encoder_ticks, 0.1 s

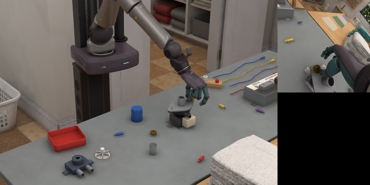R joints 3 41 24 91 -14 15 -7, 626 190 101, 0 1 -100, 86 50 0, 43, tips 7 14 124, 24 72 126, 7 73 125, -10 40 66, -22 39 60. Torso joints 728. Base. Camera 2047 -818 1014, -79 41 -45, 46 89 0
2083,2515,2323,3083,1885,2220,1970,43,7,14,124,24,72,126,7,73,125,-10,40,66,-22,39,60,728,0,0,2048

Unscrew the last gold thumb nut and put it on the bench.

2053,2513,2306,3079,1885,2218,1989,36,13,22,124,24,73,126,7,73,125,-10,40,66,-21,39,60,728,0,0,2048
